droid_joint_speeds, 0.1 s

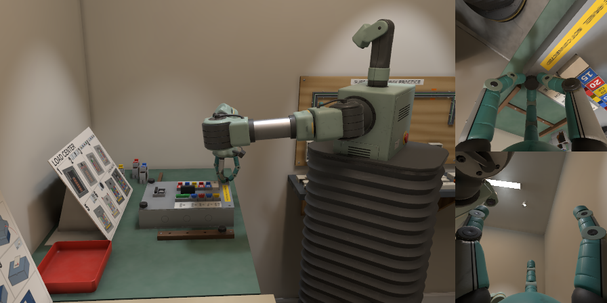R joints -19 20 -10 136 -151 -77 -24, 205 -202 345, -1 15 99, 90 -43 7, 142, tips 0 -82 147, 71 41 147, -71 41 147. L joints 82 40 -87 104 -131 109 136, 489 194 86, 0 0 -100, -30 95 0, 23, tips 0 20 147, 16 -10 147, -17 -9 147. Torso joints 385. Base. Camera -332 1317 604, 56 -78 -29, -81 -59 1

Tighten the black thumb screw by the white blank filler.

[0.00, 0.00, 0.00, 0.00, 0.00, 0.00, 0.00, 0.00, 0.000, 0.000, 0.000, 0.000, 0.000, 0.000, 0.000, 0.000, 0.000, 0.22, -0.01, -0.34, 0.01, 0.26, -0.31, -2.07, 0.97, 0.000, -0.098, -0.058, -0.111, 0.070, -0.084, 0.117, 0.064, -0.089, 0.000, 0.000, 0.000, 0.00]
